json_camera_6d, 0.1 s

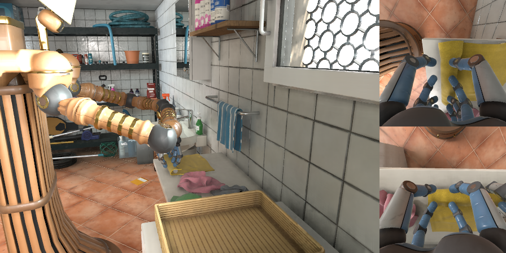R -111 194 1467, 1 97 25, 49 -23 84, 53, tips 0 -36 179, 36 0 178, 0 37 179, -35 0 178. L -148 160 1604, 1 97 25, 49 -22 84, 52, tips 0 35 178, 35 0 179, 0 -36 179, -37 0 178. Base. Camera 611, -1 -97 -25
{"right": {"position": [-0.111, 0.194, 1.467], "rotation": [-0.870, -0.119, 0.479, 0.494, -0.225, 0.840], "gripper": 0.053, "thumb": [0.000, -0.036, 0.179], "index": [0.036, 0.000, 0.178], "middle": [0.000, 0.037, 0.179], "ring": [-0.035, 0.000, 0.178]}, "left": {"position": [-0.148, 0.160, 1.604], "rotation": [-0.870, -0.116, 0.479, 0.493, -0.221, 0.841], "gripper": 0.052, "thumb": [0.000, 0.035, 0.178], "index": [0.035, 0.000, 0.179], "middle": [0.000, -0.036, 0.179], "ring": [-0.037, 0.000, 0.178]}, "base": [0.000, 0.000, 0.000]}

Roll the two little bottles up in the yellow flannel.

{"right": {"position": [-0.104, 0.196, 1.469], "rotation": [-0.869, -0.119, 0.480, 0.494, -0.225, 0.840], "gripper": 0.053, "thumb": [0.000, -0.036, 0.179], "index": [0.036, 0.000, 0.178], "middle": [0.000, 0.037, 0.179], "ring": [-0.035, 0.000, 0.178]}, "left": {"position": [-0.142, 0.162, 1.607], "rotation": [-0.870, -0.117, 0.480, 0.494, -0.222, 0.841], "gripper": 0.052, "thumb": [0.000, 0.036, 0.178], "index": [0.036, 0.000, 0.179], "middle": [0.000, -0.036, 0.179], "ring": [-0.035, 0.000, 0.179]}, "base": [0.000, 0.000, 0.000]}
